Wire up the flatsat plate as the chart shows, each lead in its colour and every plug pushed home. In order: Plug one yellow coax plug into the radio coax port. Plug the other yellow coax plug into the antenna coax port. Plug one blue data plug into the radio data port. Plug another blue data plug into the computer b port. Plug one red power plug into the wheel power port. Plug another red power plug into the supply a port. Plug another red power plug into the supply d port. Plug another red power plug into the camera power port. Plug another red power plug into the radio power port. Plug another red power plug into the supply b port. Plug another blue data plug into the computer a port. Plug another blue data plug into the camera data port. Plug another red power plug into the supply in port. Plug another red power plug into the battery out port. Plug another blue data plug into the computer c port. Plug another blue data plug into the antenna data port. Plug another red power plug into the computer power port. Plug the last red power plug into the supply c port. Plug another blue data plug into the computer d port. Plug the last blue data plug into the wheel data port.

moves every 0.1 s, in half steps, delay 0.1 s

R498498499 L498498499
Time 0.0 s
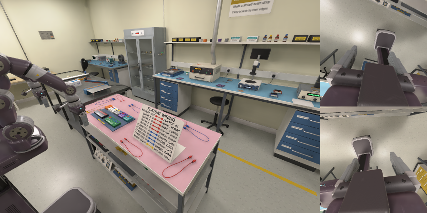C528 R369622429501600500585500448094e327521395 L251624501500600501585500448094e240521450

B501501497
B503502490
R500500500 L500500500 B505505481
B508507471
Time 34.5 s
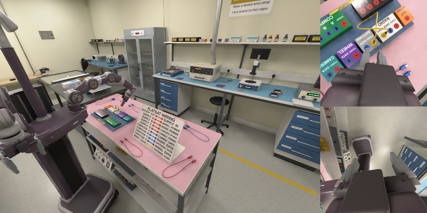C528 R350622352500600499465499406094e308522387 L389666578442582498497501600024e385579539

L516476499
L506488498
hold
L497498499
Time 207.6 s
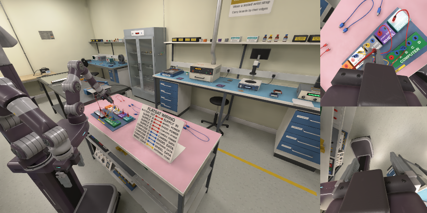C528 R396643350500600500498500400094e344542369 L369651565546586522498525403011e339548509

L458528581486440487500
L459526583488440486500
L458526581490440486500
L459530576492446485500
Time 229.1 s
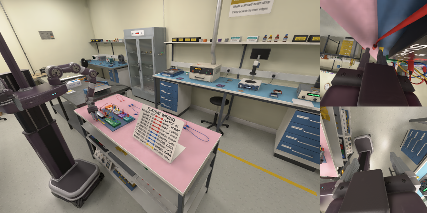C528 R290591406500600499466499406094e247490441 L327688542540570441582501557024e319583593

hold
hold
L495498496
L491498494
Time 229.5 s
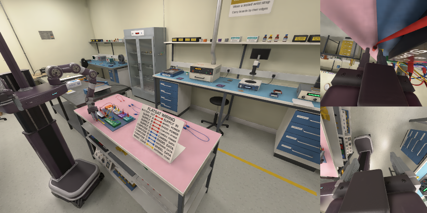C528 R290591406500600499466499406094e247490441 L327689542541570442582500557024e318584593

L489498490
L486498490
L485498491
L484500489
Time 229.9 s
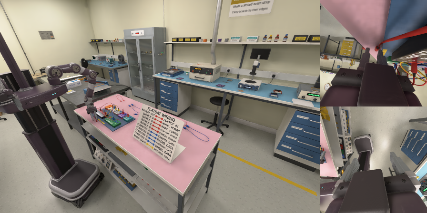C528 R290591406500600499466499406094e247490441 L325689540541570442582500557024e317584593

L484500486
L485498488
L486500490
L489504490
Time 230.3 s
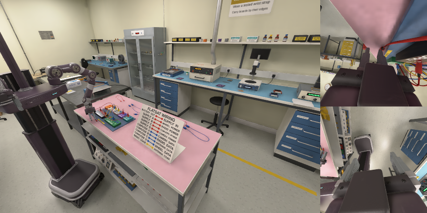C528 R290591406500600499466499406094e247490441 L322689538541570442582500557024e316586594

L493510493
L496512498
L498510501
L497508499
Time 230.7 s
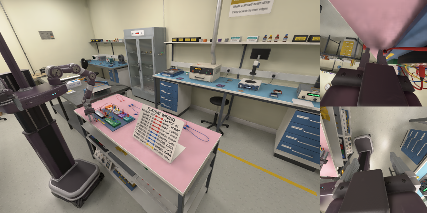C528 R290591406500600499466499406094e247490441 L321691537541570442582500557024e315588594

L499504498
hold
hold
L499494498501500502500
L500484500501500502527
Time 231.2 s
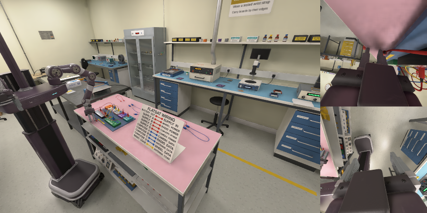C528 R290591406500600499466499406094e247490441 L321692537541570442582500557024e314589594

L503470508
L505464516
L516464533
L517466539
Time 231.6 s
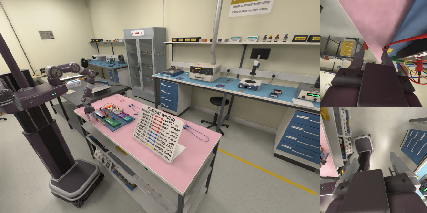C528 R290591406500600499466499406094e247490441 L321686539540571442582500557051e315583595

L515470535
L510476527
L506484513
L502490503
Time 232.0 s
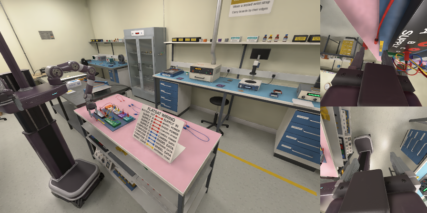C528 R290591407500600499466499406094e247490441 L324680546540571442582500557051e314575599

L499494498
hold
hold
hold
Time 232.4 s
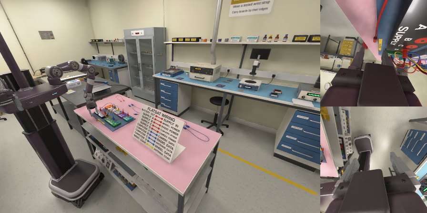C528 R290591406500600499466499406094e247490441 L324679547540571442582500557051e314574599

L505508492500498500473
L509520485500494500500
L511530476502492499500
L513534475502492499500
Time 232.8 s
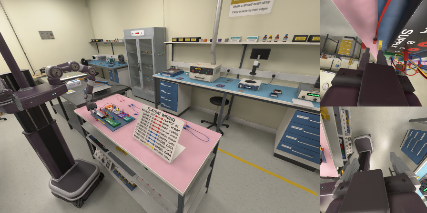C528 R290591406500600499466499406094e247490441 L326682545542571443580501560024e316576597

L508530483
L503524493
L497514499
L496506498500498500500
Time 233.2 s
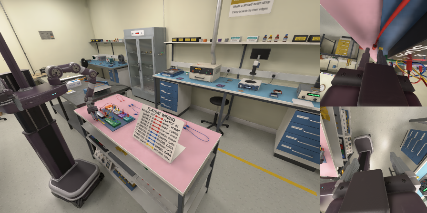C528 R290591406500600499466499406094e247490441 L328688542544571444579500562024e318583593

L497502499
hold
L496498498
L494498494
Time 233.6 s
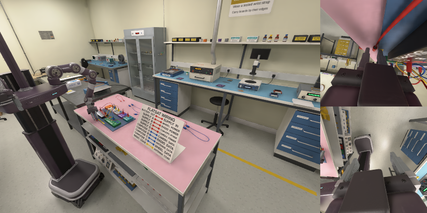C528 R290591406500600499466499406094e247490441 L327689542544571445578500562024e318584593

L489498490
L485498488
L485498488
L485500488
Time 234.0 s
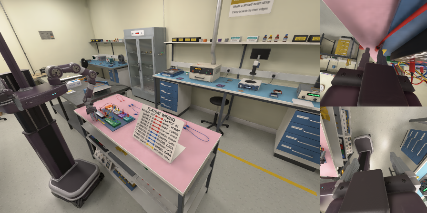C528 R290591406500600499466499406094e247490441 L325689540544571445578500562024e317585593

L484500486
L484500486
L488500489
L489504490
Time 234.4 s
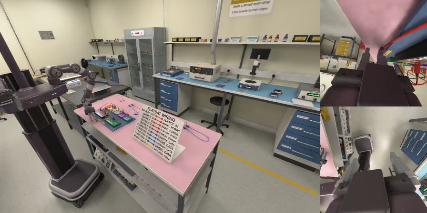C528 R290591406500600499466499406094e247490441 L322689538544571445578500562024e315586593

L493508493
L496512498
L500512500
L500508500
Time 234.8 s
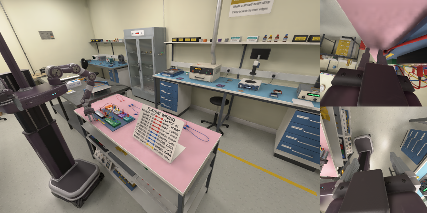C528 R290591406500600499466499406094e247490441 L321691537544571445578500562024e314589593

hold
hold
L499494498
L500484500500500500527
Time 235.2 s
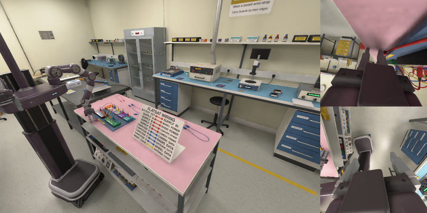C528 R290591406500600499466499406094e247490441 L321692537544570445578500562024e314590593

L503472508
L505464518
L512462533
L513466539
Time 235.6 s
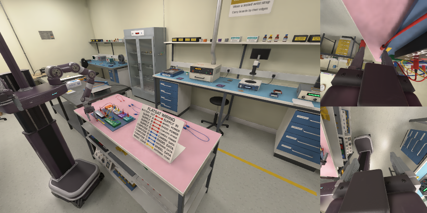C528 R290591406500600499466499406094e247490441 L322686539544570445578500562051e314584595

L514472536
L510476527
L504484514
L500490504
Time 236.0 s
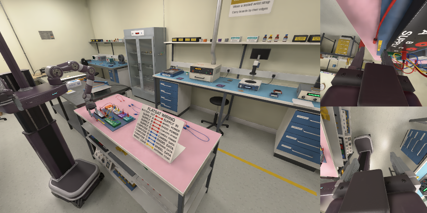C528 R290591406500600499466499406094e247490441 L324680547544571445578500562051e313576599

hold
hold
hold
L505508490500500500473
L510518482
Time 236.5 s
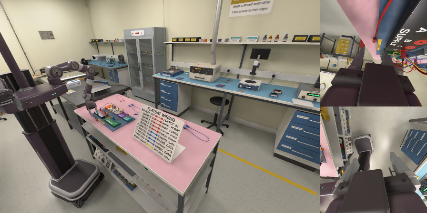C528 R290591406500600499466499406094e247490441 L324679547544570445578500562051e312575600

L513528475
L515532476
L510530482
L502524492
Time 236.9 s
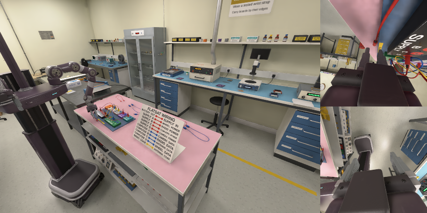C528 R290591406500600499466499406094e247490441 L328685542544570444578500562024e318581594

L497514499
L497506499
L497502499
L496500498501500502500
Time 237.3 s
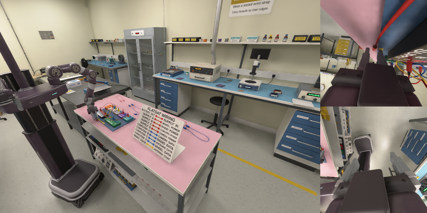C528 R290591406500600499466499406094e247490441 L328689542544570444578500562024e318584593

L495498496
L494498494
L490498492
L486498490
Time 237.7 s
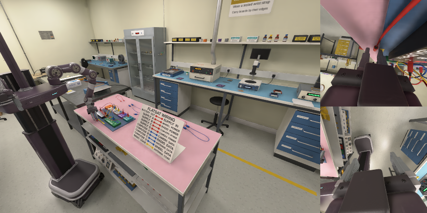C528 R290591406500600499466499406094e247490441 L327689541544571445578500562024e318584593

L485498488
L485500488
L487500487
L487500487
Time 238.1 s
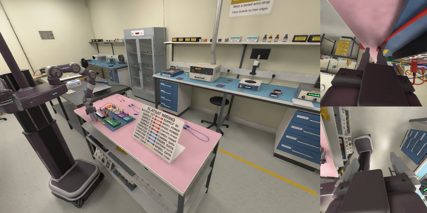C528 R290591406500600499466499406094e247490441 L324689539544571445578500562024e317585593

L487500487
L488504489
L493510493
L495512496
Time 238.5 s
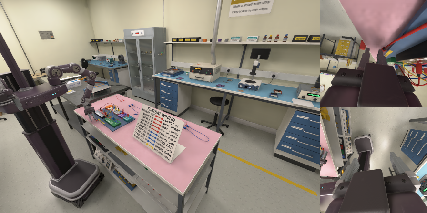C528 R290591406500600499466499406094e247490441 L322689537544571445578500562024e316587593

L497510499
L500508500
hold
hold
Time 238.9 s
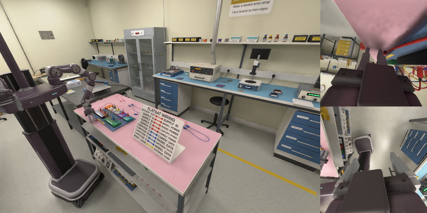C528 R290591406500600499466499406094e247490441 L322692537544571445578500562024e315589592

hold
hold
L499494498
L500484500500500500527
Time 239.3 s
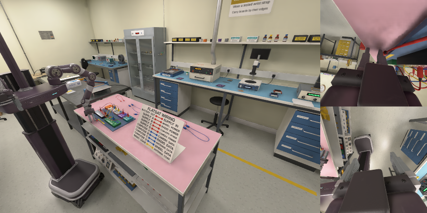C528 R290591406500600499466499406094e247490441 L322692537544571445578500562024e315589592

L503470508
L506464517
L513464535
L513466539
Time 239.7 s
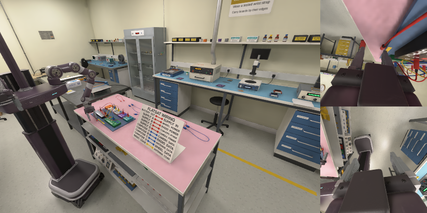C528 R290591406500600499466499406094e247490441 L322685539544571445578500562051e315584594

L512470537
L510476527
L504484514
L500490504
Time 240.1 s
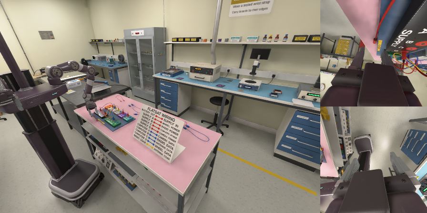C528 R290591407500600499466499406094e247490441 L325680546544571445578500562051e313576599

hold
hold
hold
L505508490500498500473
L510518482
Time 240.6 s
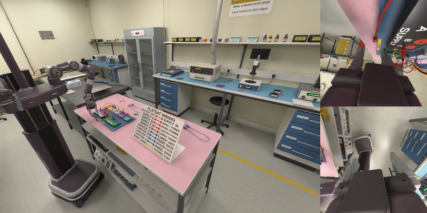C528 R290591406500600499466499406094e247490441 L325679547544571445578500562051e313574599

L514528477500498500500
L513534475
L510532482502498499500
L503524493502498499500
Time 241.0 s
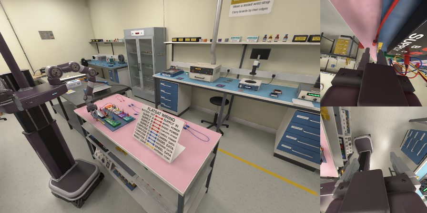C528 R290591406500600499466499406094e247490441 L328685542545571445578500563024e318580594

L499514498
L497506499
L497502499
hold
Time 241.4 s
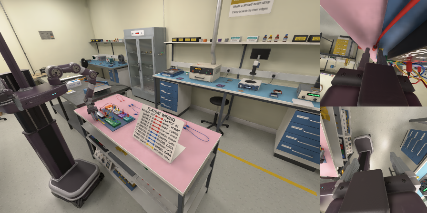C528 R290591406500600499466499406094e247490441 L328689542545571446577500564024e318584592

L497498495
L494498494
L490498492
L486498490
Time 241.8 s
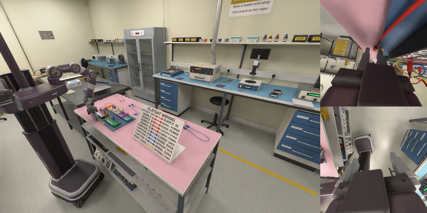C528 R290591406500600499466499406094e247490441 L328689541545571446577500564024e318585592

L485498488
L484500486
L484500486
L486500485
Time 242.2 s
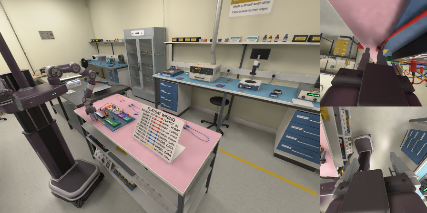C528 R290591406500600499466499406094e247490441 L325689539546571446577499564025e317586592

L487502487
L488504489
L492510491
L498512497
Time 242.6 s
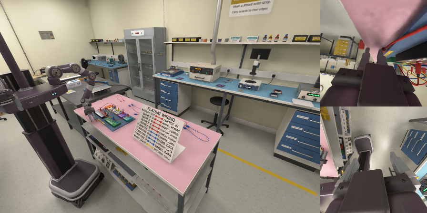C528 R290591406500600499466499406094e247490441 L322689537545571446577500564024e315588592

L500510500
L499508498
hold
hold
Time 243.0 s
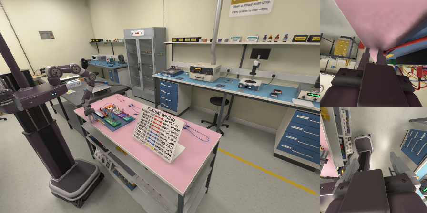C528 R290591406500600499466499406094e247490441 L322692536546571446577499564024e315590592

hold
L499494498
L498484501499500503527
L501472509
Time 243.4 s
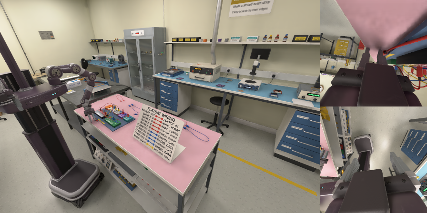C528 R290591406500600499466499406094e247490441 L322691536545571446577500564024e315589592

L505464518500500500500
L513464532
L513466539
L512470537
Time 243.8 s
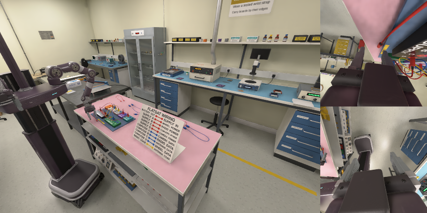C528 R290591406500600499466499406094e247490441 L324684541545571446577500564052e315582595

L508476528
L504484514
L500490504
hold
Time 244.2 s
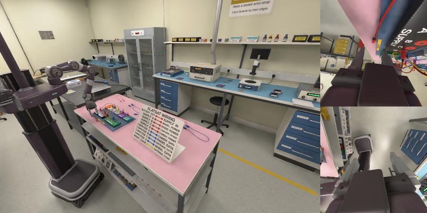C528 R290591406500600499466499406094e247490441 L325679546545571446577500564052e313575599

hold
hold
L505504490500498500474
L513510480500496500500
L522518467500494500500
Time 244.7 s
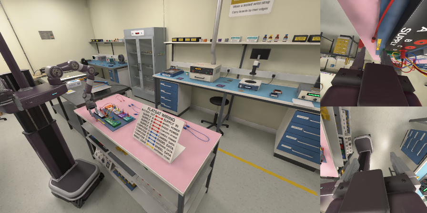C528 R290591406500600499466499406094e247490441 L326680546545571446577500564031e314575598

L526522460500492500500
L523526462500492500500
L518528469502494499500
L511526484502496499500
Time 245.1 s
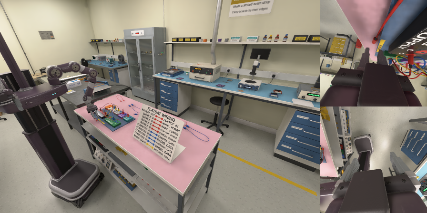C528 R290591406500600499466499406094e247490441 L331684539548571448573501568026e323581589

L503524493
L497518499
L497510499
hold
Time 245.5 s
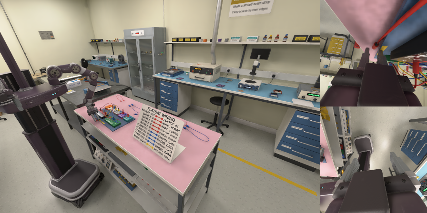C528 R290591406500600499466499406094e247490441 L333689536549570449572499569026e325586584

hold
hold
L499506498
L497502495
